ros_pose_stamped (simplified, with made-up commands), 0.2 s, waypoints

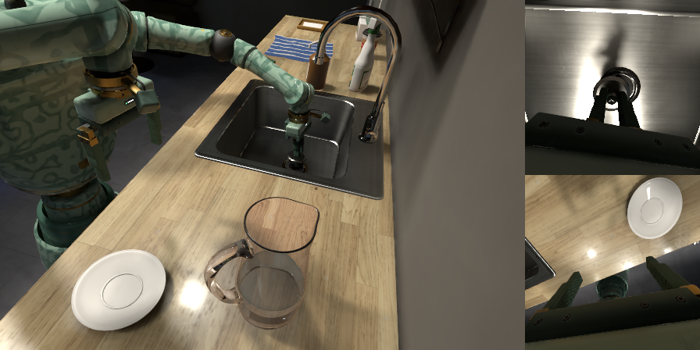R 504 -123 358, 0 0 -100, 0 -100 0, 110. L 622 451 58, 14 0 -99, 1 -100 0, 19. Camera 887 -417 701, -31 69 -65, 88 47 7
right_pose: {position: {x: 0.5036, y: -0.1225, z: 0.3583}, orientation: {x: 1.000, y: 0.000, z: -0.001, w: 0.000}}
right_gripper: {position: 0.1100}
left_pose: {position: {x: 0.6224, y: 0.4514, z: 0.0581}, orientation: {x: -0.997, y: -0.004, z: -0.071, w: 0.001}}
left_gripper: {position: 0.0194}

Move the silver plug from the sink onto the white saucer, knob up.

right_pose: {position: {x: 0.5035, y: -0.1226, z: 0.3584}, orientation: {x: 1.000, y: 0.000, z: 0.000, w: 0.000}}
left_pose: {position: {x: 0.6193, y: 0.4399, z: 0.0674}, orientation: {x: -0.997, y: -0.004, z: -0.072, w: 0.001}}
left_gripper: {position: 0.0000}
